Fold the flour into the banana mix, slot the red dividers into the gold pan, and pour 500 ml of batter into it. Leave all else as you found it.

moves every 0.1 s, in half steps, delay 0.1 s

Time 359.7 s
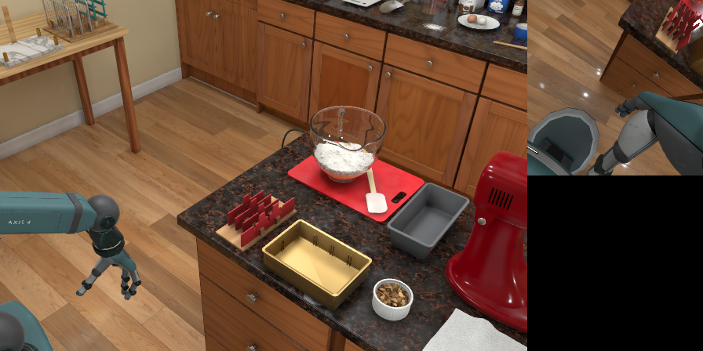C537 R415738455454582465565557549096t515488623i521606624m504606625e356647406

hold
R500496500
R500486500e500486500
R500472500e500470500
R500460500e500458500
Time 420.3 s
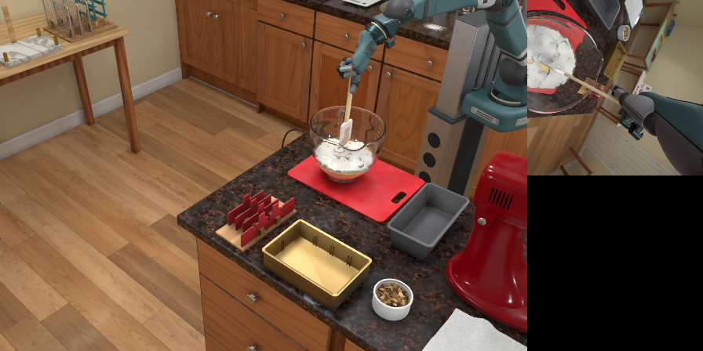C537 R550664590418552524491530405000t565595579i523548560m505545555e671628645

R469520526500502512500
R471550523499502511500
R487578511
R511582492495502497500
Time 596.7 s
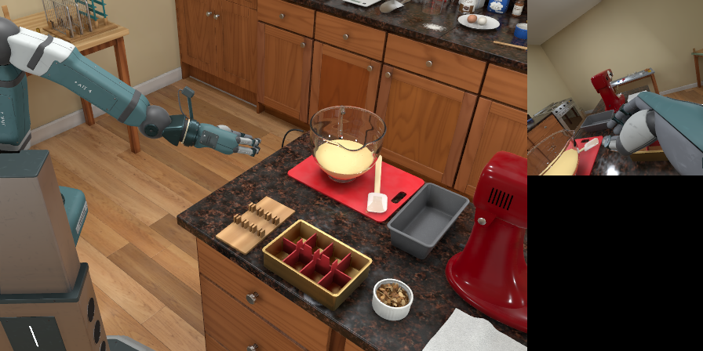C537 R495674526570538561566499425014t515532624i521562625m504561625e362612513

R491484520505496496500
hold
hold
hold
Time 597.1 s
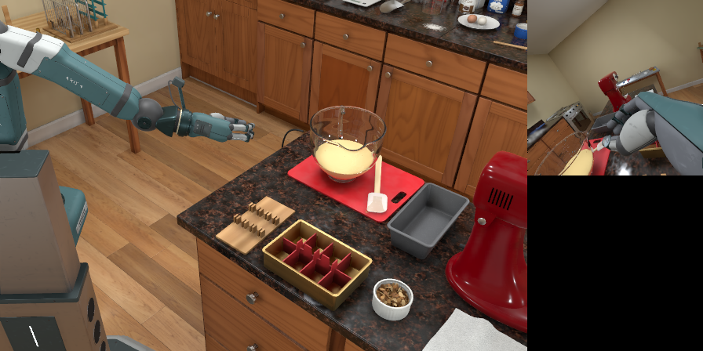C537 R493671530570534563567500426014t515532624i521562625m504561625e360612513

hold
Rt515506500i501513502m500506502
Rt538522491i503542498m500522505
Rt549540476i504565485m500563498
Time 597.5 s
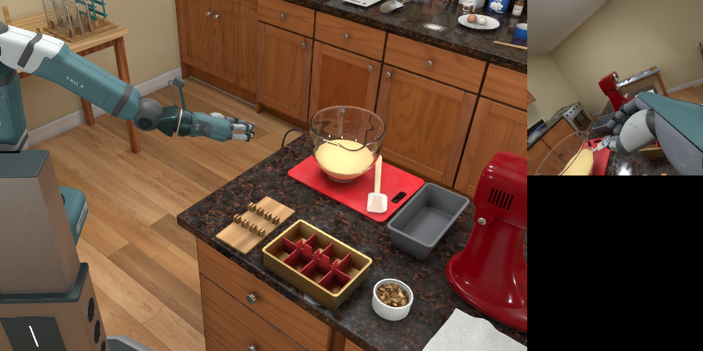C537 R493671530570534563567500426015t517533625i521564626m504562626e360612513

Rt537553461i504565473m500575484
Rt506555455i502540478m501565474
Rt492536470i501517487m501536476
Rt491516487i501506494m501511491
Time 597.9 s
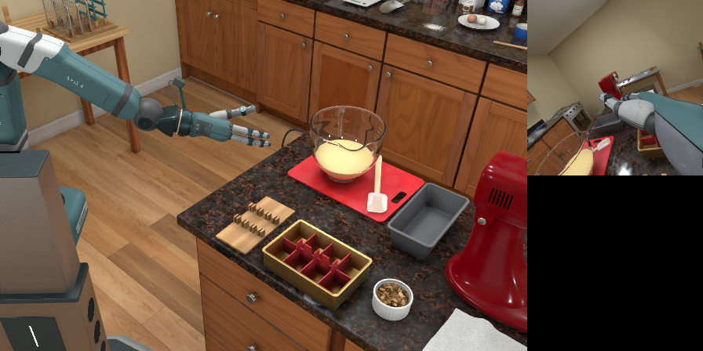C537 R493671530570534563567500426037t570585589i526635606m504637616e360612513

Rt496503498i500495502m500498502
Rt501499501i498474510m500478513
Rt502497502i497452508m500455513
Rt503496503i497452500m500445502
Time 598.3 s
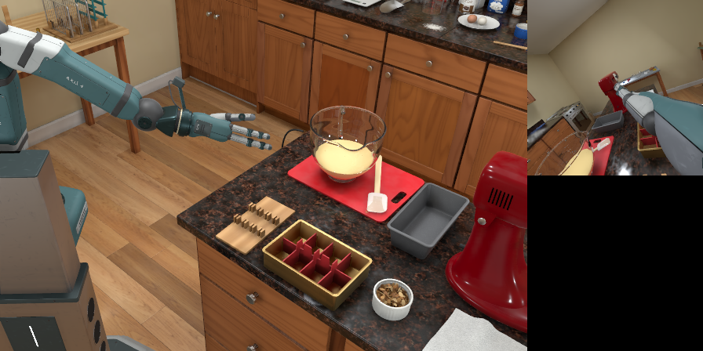C537 R493671530570534563567500426021t560601576i526631607m504643611e360612513

Rt504496502i499467492m500457493
hold
Rt502498501m500492496
hold
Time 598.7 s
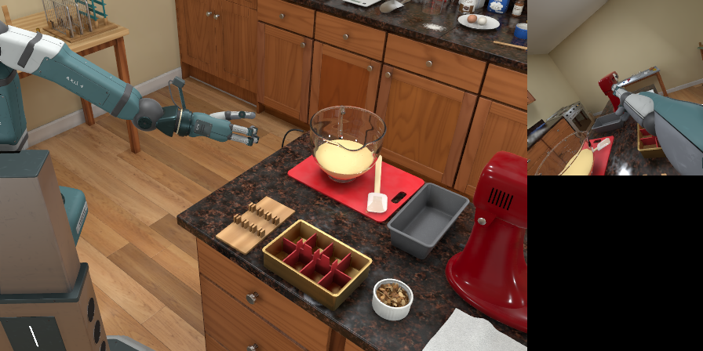C537 R493671530570534563567499426000t563597579i523582606m505587612e360612513

hold
B503500499
B510500498
B518500497
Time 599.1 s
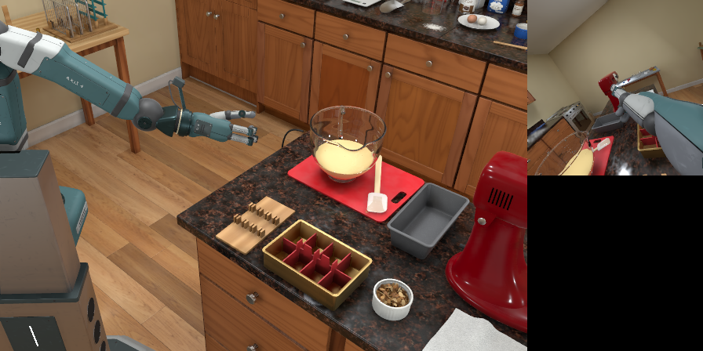C537 R493671530570534563567500426000t564596579i523581605m505584611e361612513

R500500504500500500500 B525500496
B532500495
B538500494
B544500493
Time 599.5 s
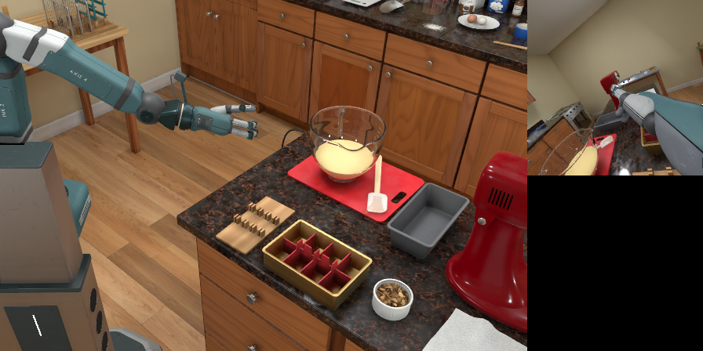C537 R493671538570534562566500425000t564596579i523581605m505584611e360612523

B550500491
B556499489
B561499488
B565499489
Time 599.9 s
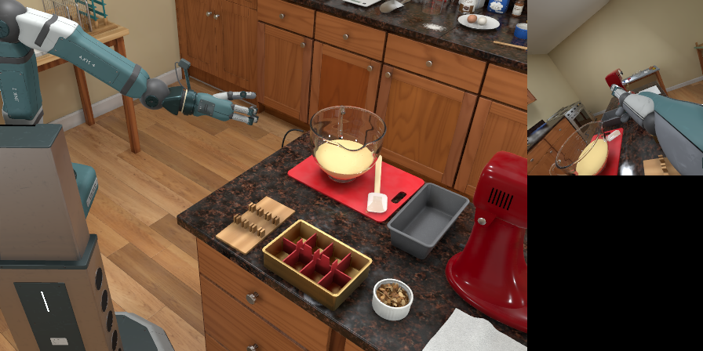C537 R493671557573534560564500423000t564596579i523581605m505584611e360612550

B568499489
B570499488
B573499488
B574499487
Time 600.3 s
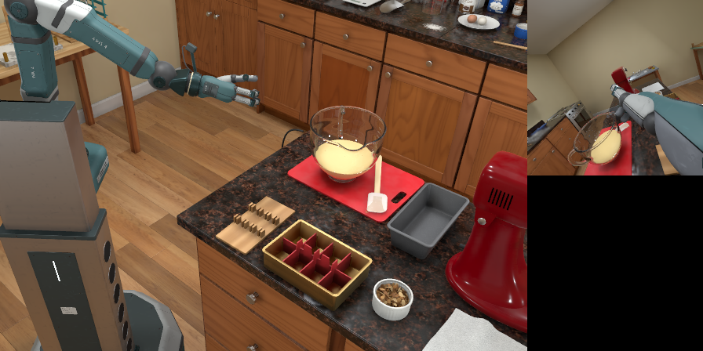C537 R494671582574534557561500421000t564596579i523581605m505584611e361612579

B575499486
B574499487
B574499487
B572499487
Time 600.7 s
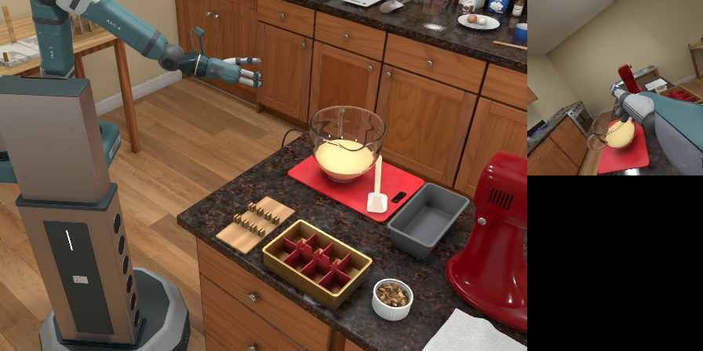C537 R496671605576534555558500419000t564596579i523581605m505584611e363612603

B570499488
B566499489
B563500489
B558500490
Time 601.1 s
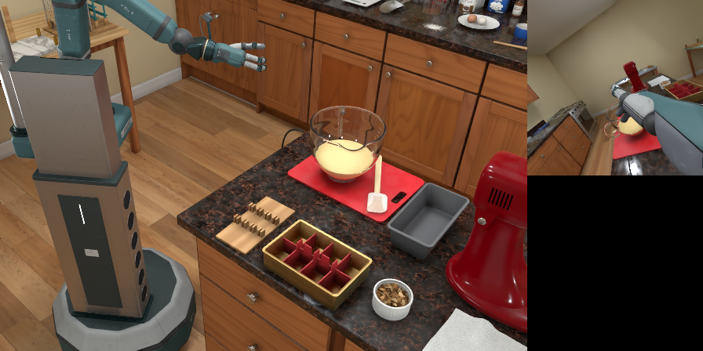C537 R499671629578534552555500417000t564596579i523581605m505584611e366612632

B553500489
B548500490
B542500492
B536500493
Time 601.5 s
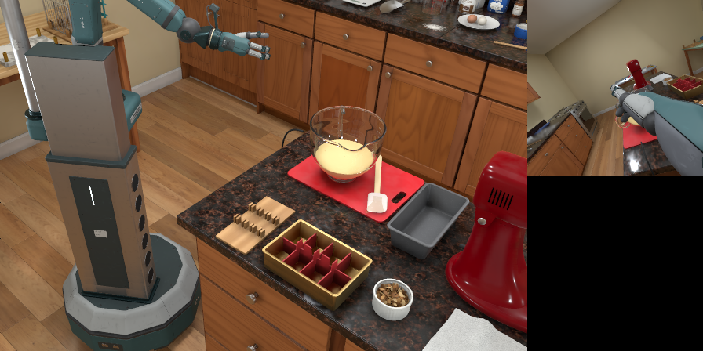C537 R503671650580534550553500415000t564596579i523581605m505584611e369612659

B529500494
B522500495
B514500497
R499500497 B507500498
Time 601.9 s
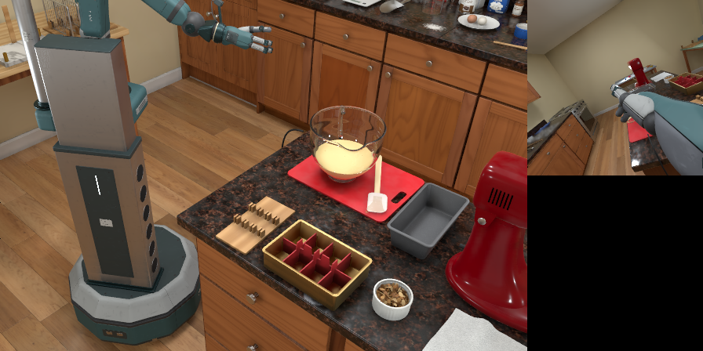C537 R504671659581534548552500414000t564596579i523581605m505584611e371612667

hold
hold
hold
hold
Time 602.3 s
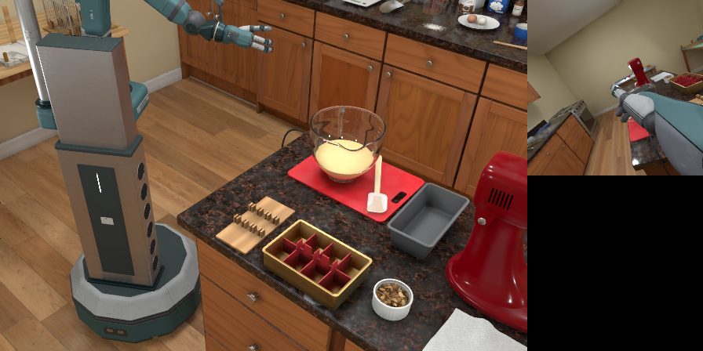C537 R504671660581534548551500414000t564596579i523581605m505584611e371612669

hold
B502500498
B506500495
B510500491
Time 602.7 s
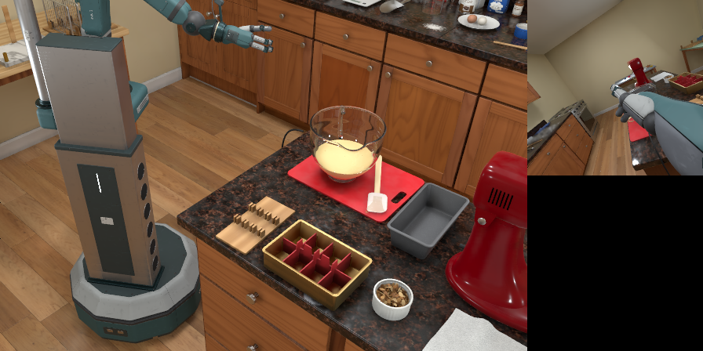C537 R504671660581534548551500414000t564596579i523581605m505584611e371612670

B513500487
B516500484
B520500481
B524499477
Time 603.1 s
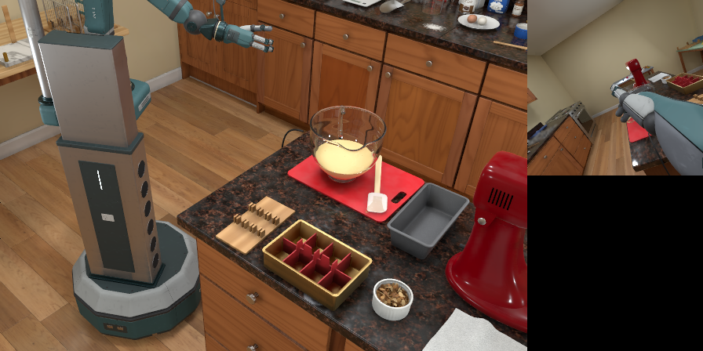C537 R505671660582534545548500412000t564596579i523581605m505584611e373612674

R500500500 B528499473
B531499472
B534499470
B537499465
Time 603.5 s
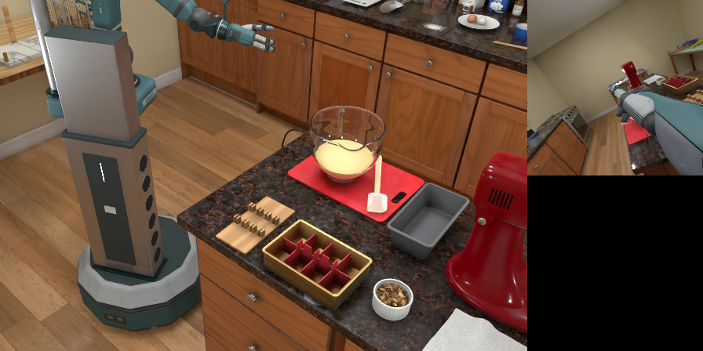C537 R508671661586534538540500408000t564596579i523581605m505584611e377612688

B541499462
B543498459
B546498455
B549498454
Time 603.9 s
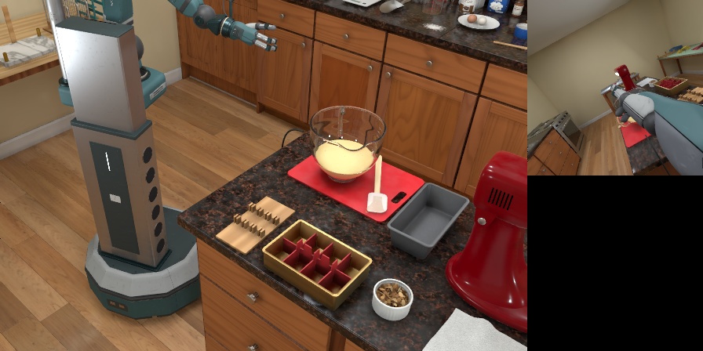C537 R511671662589534529531500405000t564596579i523581605m505584611e383612700

R501500498500500500500 B553498452
B555497448
B558497445
B560497444
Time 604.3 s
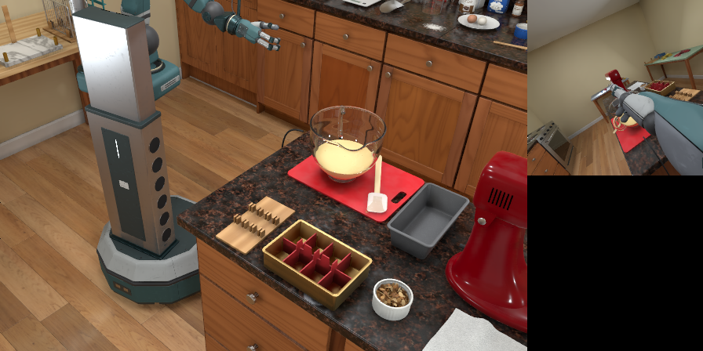C537 R515671662593534516517500401000t564596579i523581605m505584611e394612719

B562497442
B564496439
B567496437
B569496437
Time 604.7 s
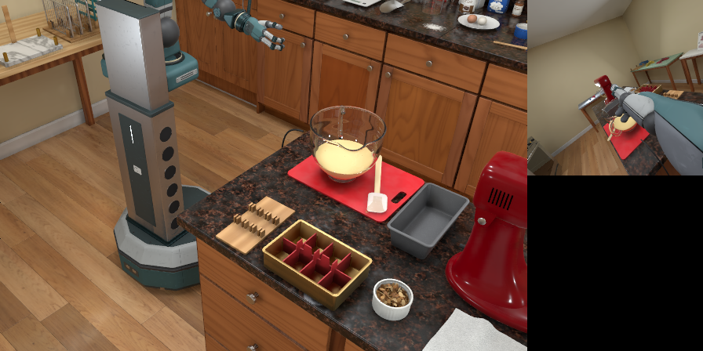C537 R520671662594534500500500400000t564596579i523581605m505584611e411612739

B571496435
B572495433
B573495431
B574495431
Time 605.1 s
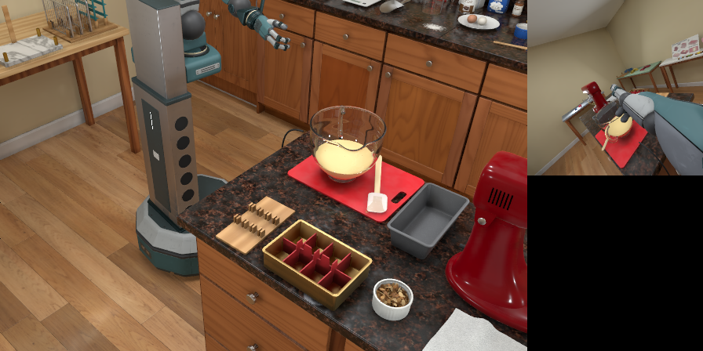C537 R526671661592534481480500402000t564596579i523581605m505584611e433612758

B575495430
B576494428
B577494428
B578494429
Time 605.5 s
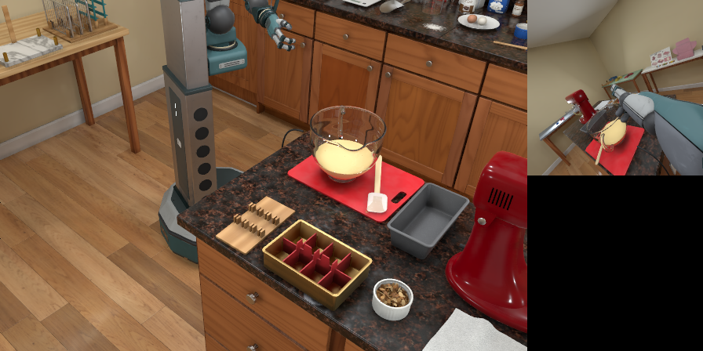C537 R531671659586534462460500408000t564596579i523581605m505584611e461612772

B579494429
B579494427
B579494427
B579494428
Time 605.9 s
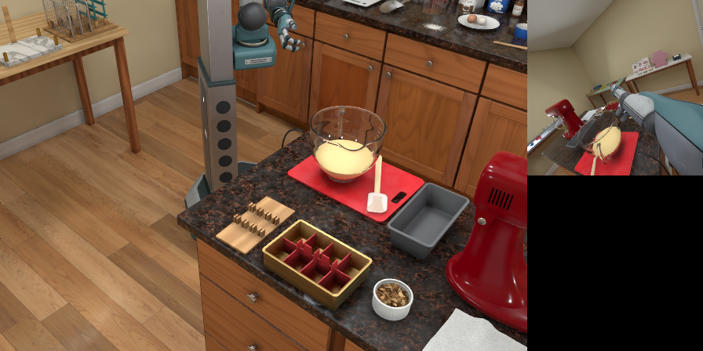C537 R537671655576534445441500419000t564596579i523581605m505584611e493612781

B578494428
B578494428
B578494429
B577495431
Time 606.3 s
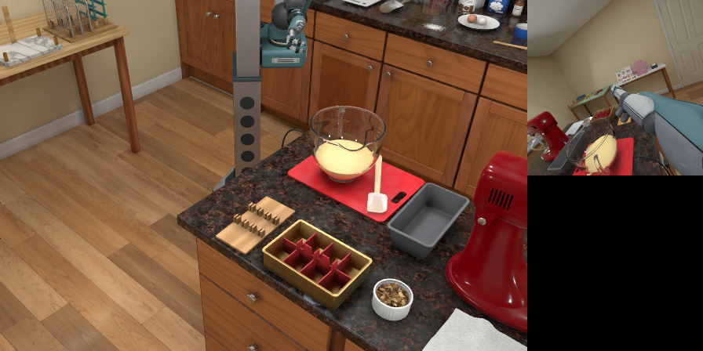C537 R541671650562534429425500434000t564596579i523581605m505584611e526612783

B575495432
B574495432
B573495433
B572495435
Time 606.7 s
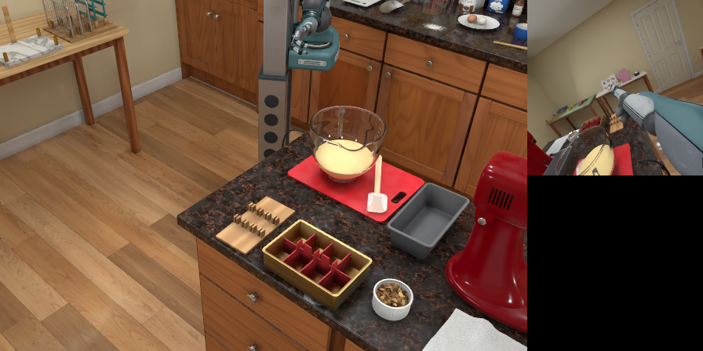C537 R545671644544534417411500454000t564596579i523581605m505584611e565612775

B571495436
B569496438
B567496441
B565496442
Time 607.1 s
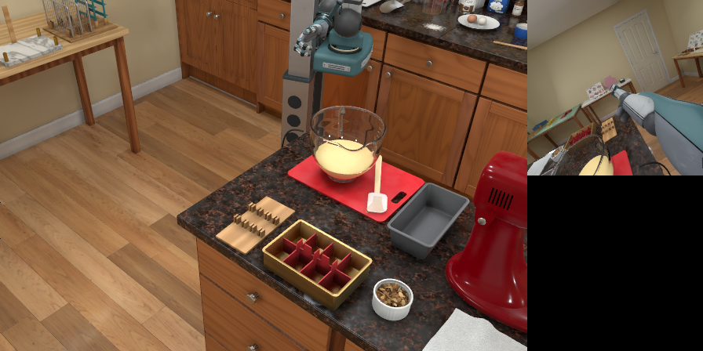C537 R547671638526534410404500472000t564596579i523581605m505584611e592612763

B563496443
B561497446
B558497449
B556497451
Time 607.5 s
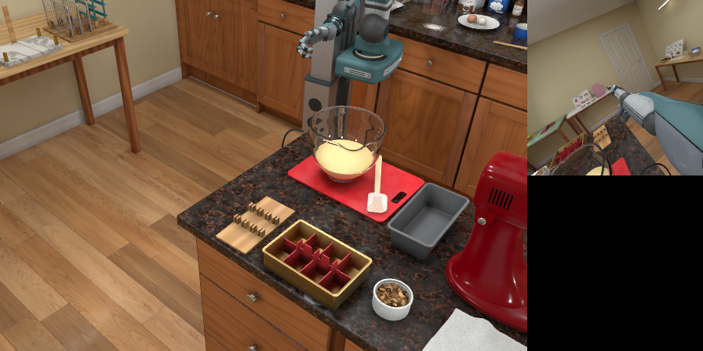C537 R548671633510534407401500489000t564596579i523581605m505584611e614612749

B553498453
B550498457
B547498458
B545498460
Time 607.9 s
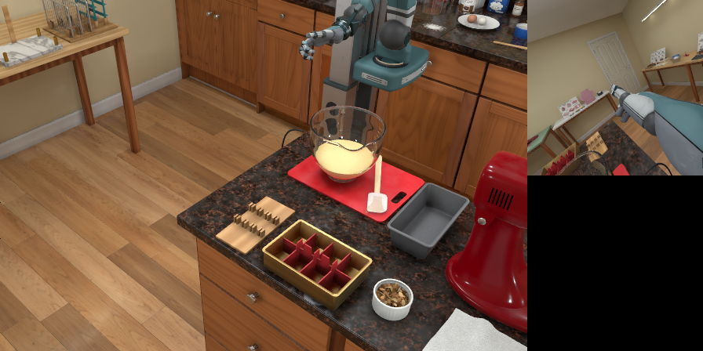C537 R548671629498534406400500502000t564596579i523581605m505584611e626612737

R500500500 B542499464
B539499467
B535499469
B532499471
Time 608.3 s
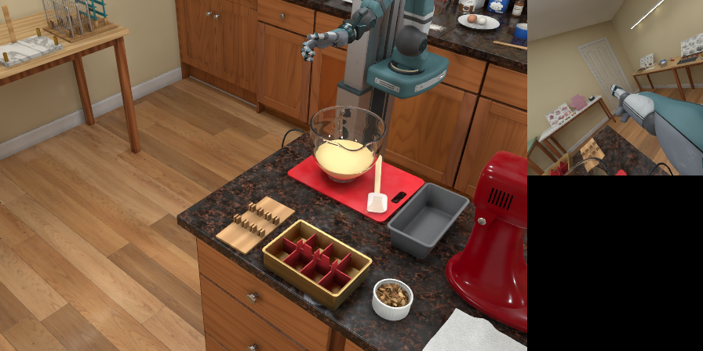C537 R547671625487534407401500513000t564596579i523581605m505584611e638612724

B528499476
B525500479
R500500500 B522500482
R500500500 B518500483
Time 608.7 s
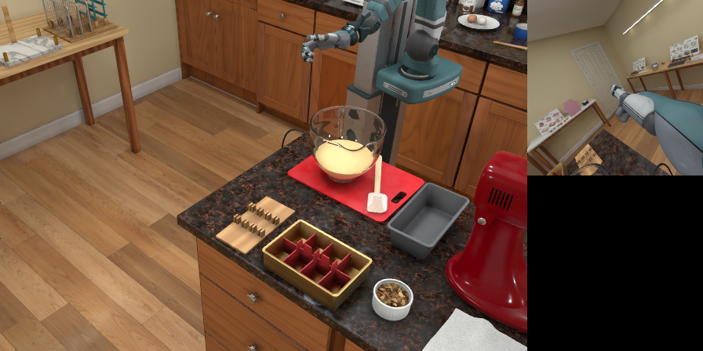C537 R547671623480534408402500521000t564596579i523581605m505584611e645612714

B514500486
B511500489
B508500492
B504500495
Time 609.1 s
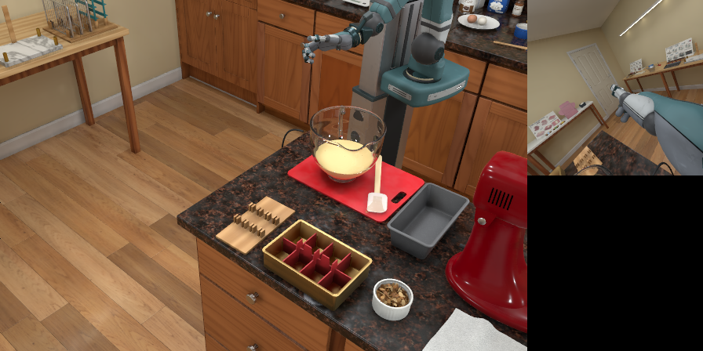C537 R547671621476534409403500525000t564596579i523581605m505584611e649612707

hold
hold
hold
hold
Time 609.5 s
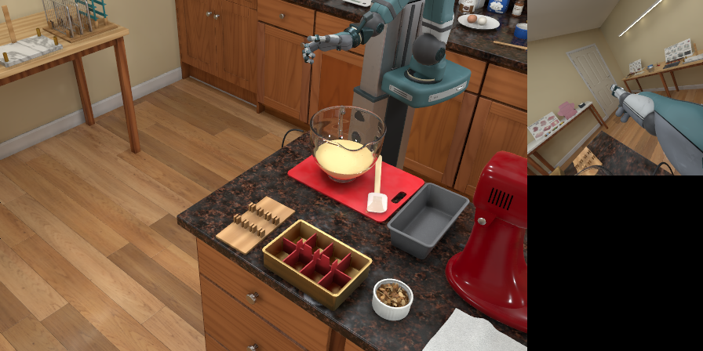C537 R547671621476534409403500526000t564596579i523581605m505584611e649612707

R500502500 B500500500
R500510500e500510500
R500526500e500528500
R500542500e500540500
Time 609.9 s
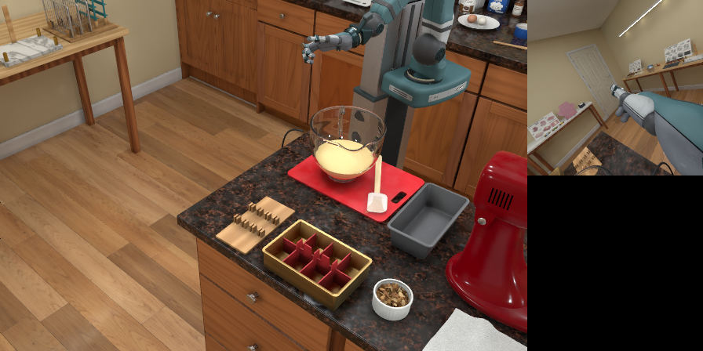C537 R547672621476534409403500526000t564596579i523581605m505584611e649612707

R500552500e495544497
R500552500e495542497
R500546500e498542499
R500540500e500542500
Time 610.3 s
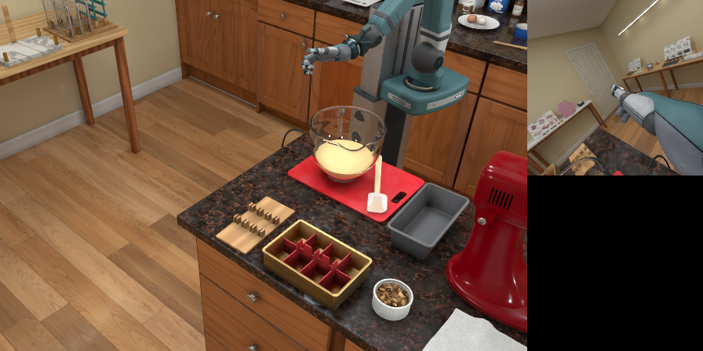C537 R547682621476534409403500526000t564596579i523581605m505584611e648621707

R500536500e503542502
R500526500e506538506
R500510500
hold
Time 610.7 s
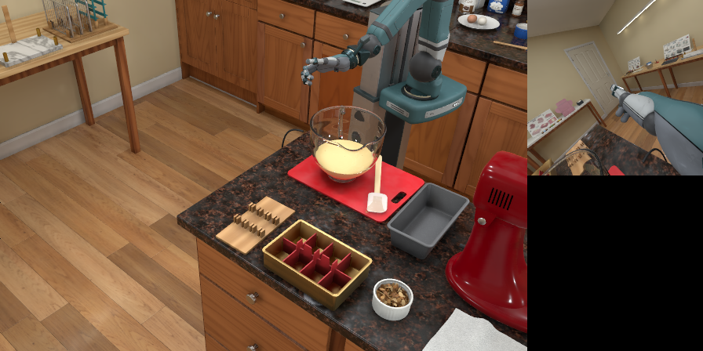C537 R547690621476534409403500526000t564596579i523581605m505584611e648629707

hold
hold
hold
R502508501497500501500
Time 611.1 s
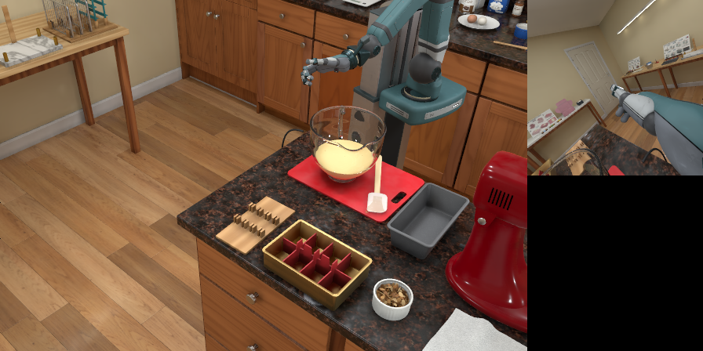C537 R547690621476534409403500526000t564596579i523581605m505584611e649630707

R504520500495500502500
R509538500487500502500
R513554501481500505500
R519570499475500507500
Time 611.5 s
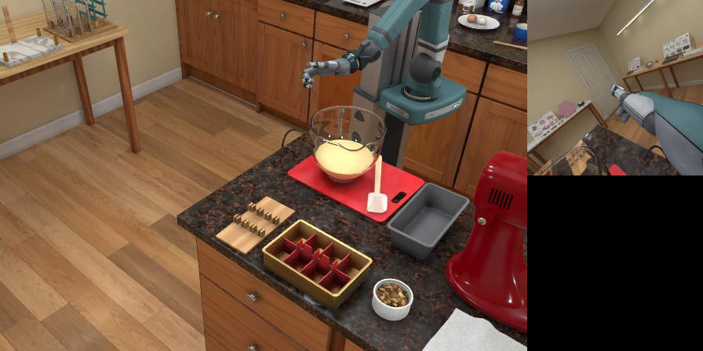C537 R548695621475528407404500526000t564596579i523581605m505584611e644630704

R522582498471500507500
R520582497471498507500
R518574496476498505500
R517564494482496504500
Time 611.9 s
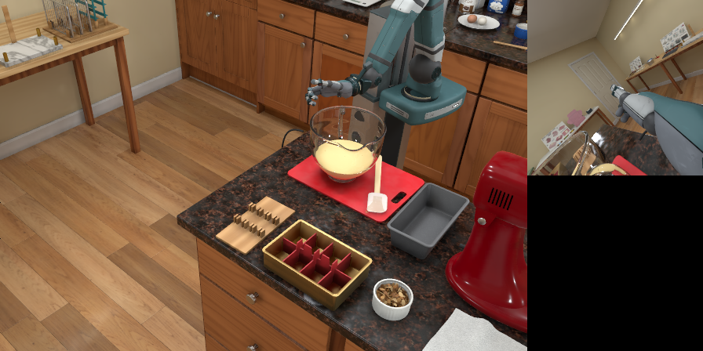C537 R551708621474511404403499526000t564596579i523581605m505584611e632633694

R518550489486496504500
R519532483492494502500
R524514477496492500500
R527504476498492499500
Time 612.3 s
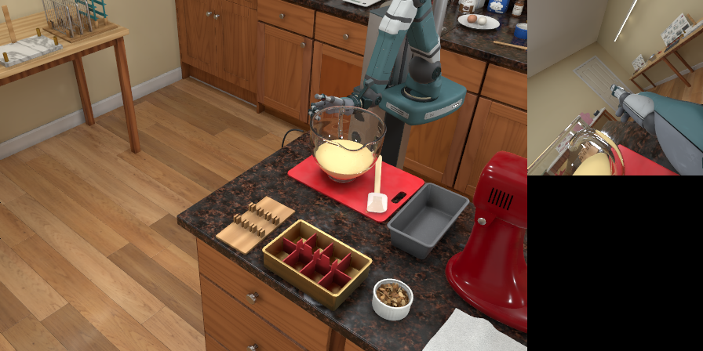C537 R555719619477500403403499523000t564596579i523581605m505584611e620639683

R526500478500492500500
R526500482500492500500
R526500487500494500500
R525500489500494500500
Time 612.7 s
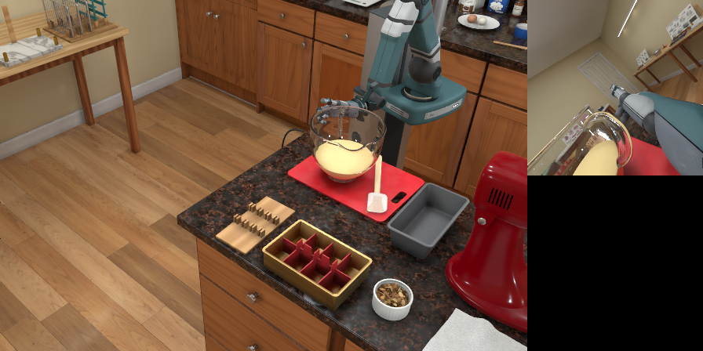C537 R560719615482500402402500518000t564596579i523581605m505584611e621640681

R523500488500494500500
R520500488500494500500
R518500492
R512500495
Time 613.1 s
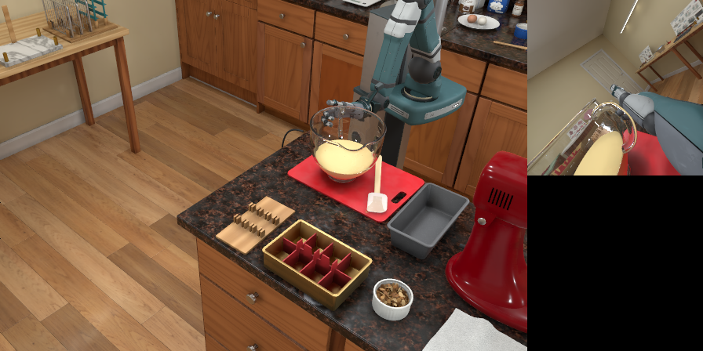C537 R565719612486500401401500514000t564596579i523581605m505584611e622639681

hold
R501500498
R501500498500500500500
hold
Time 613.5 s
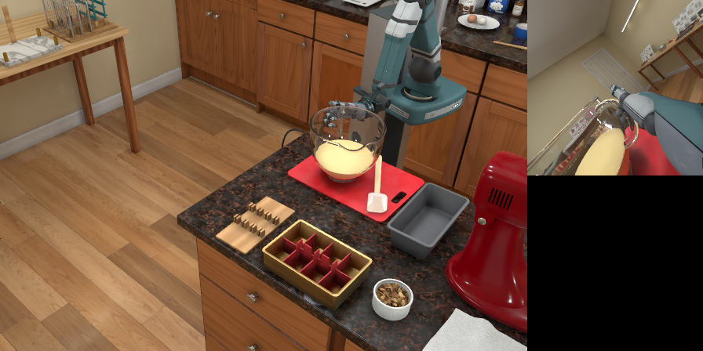C537 R567719612487500401401500513000t564596579i523581605m505584611e623639681

R500500500
Ri499487493m500486492
R498500499
R499500497i499488493m500486492
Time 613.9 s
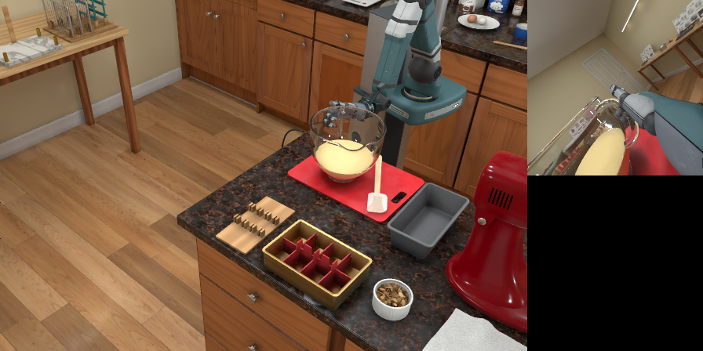C537 R567719612487500401401500513000t564596579i523574602m504577608e623639680

R499500497i500490491m500488490
R499500497i500491491m500489490
R499500497i500492490m500491489
R497500496i500493490m501497496
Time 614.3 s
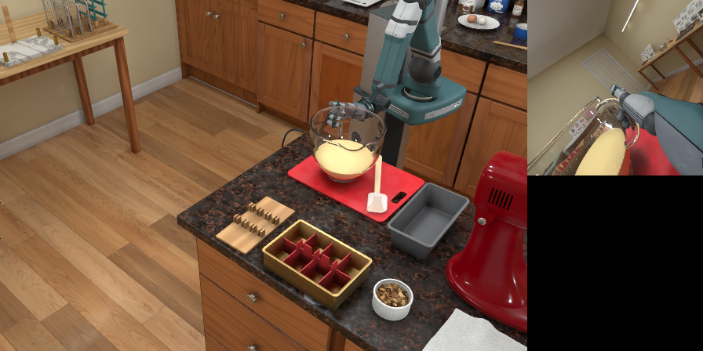C537 R566719611487500401401500513000t564596579i523562592m504563597e623639680

R499500497i500494490m501502502
R499500497500500500500i500494490
R499500497i500500499m500499498
R497500498i500499498m500498497
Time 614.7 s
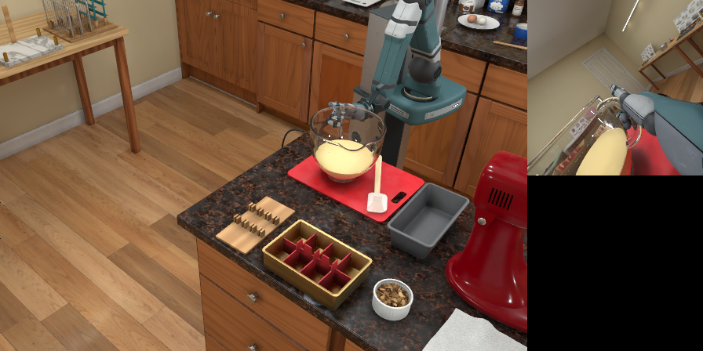C537 R566719610487500401401499513000t564596579i522554581m505562596e622640680

Ri500499498m500497496
R497500496m500497495
Ri500498496m500496494
R500500496i500499496m500496495
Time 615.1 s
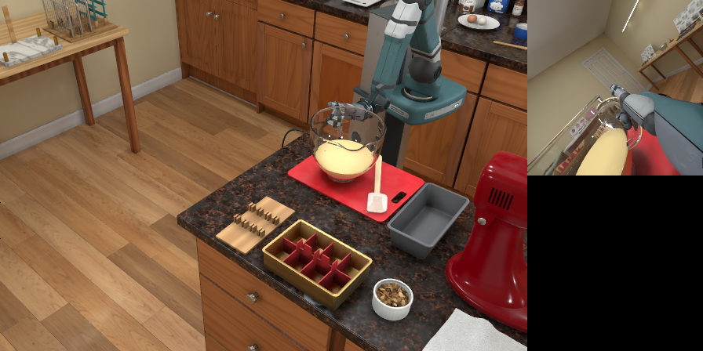C537 R565719610487499401401499513000t565596579i522552579m505559591e622640680

Ri500498496m500497495
R500502496i500499496m500497495
Ri500499496m500497495
Ri500499496m500497495
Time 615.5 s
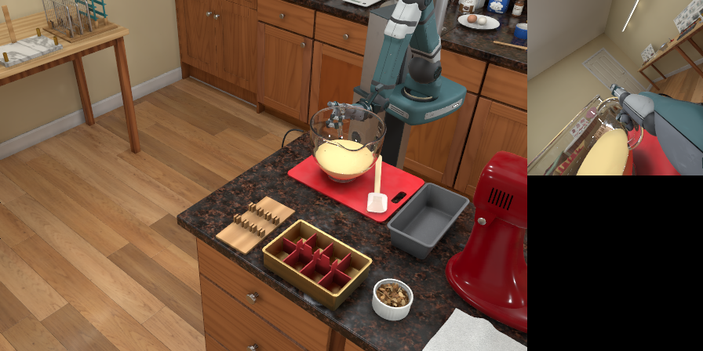C537 R565719609487499401401499513000t565596579i522550576m505556587e622640679

Ri500499496
Ri500499496m500497495
Ri500499496
Ri500499496m500498495
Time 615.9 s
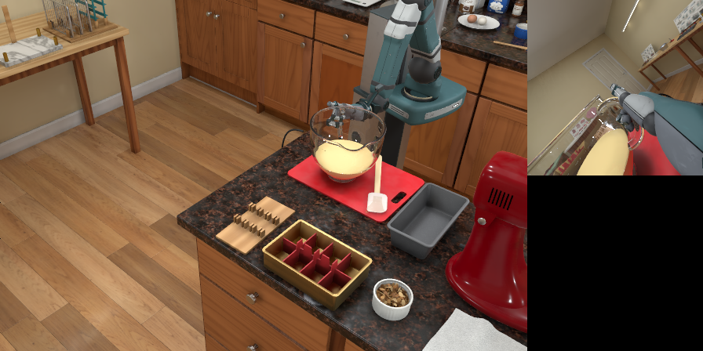C537 R565719609487499401401499513000t565596578i522548573m505553585e622640679

Ri500499496m500498495
Ri500500496m500498495
Ri500500496
Ri500500496m500498495
